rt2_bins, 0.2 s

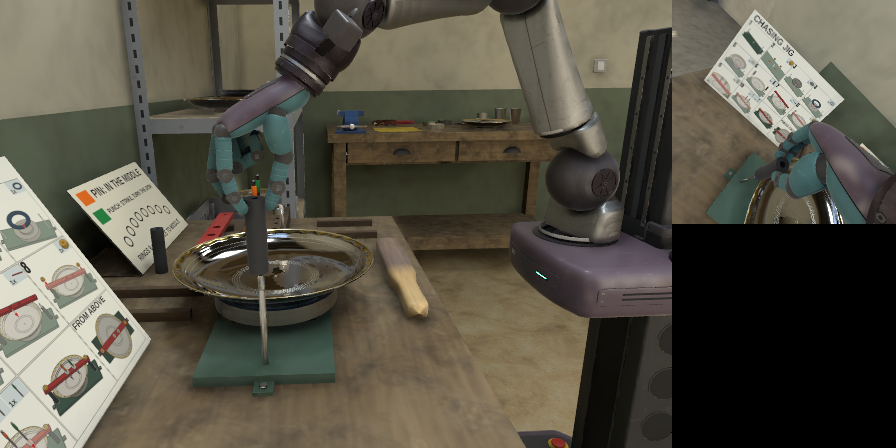R 596 281 1023, 0 0 -100, 99 13 0, 16, tips 15 31 125, 24 62 126, 6 62 125, -10 43 56, -22 42 51. Base. Camera 530 814 1147, -5 -96 -28, -100 5 -1

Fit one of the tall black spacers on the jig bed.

0 128 128 124 128 128 128 252 128 128 128 128 128 128 128 128 128 128 128 128 128 128 128 128 128 128
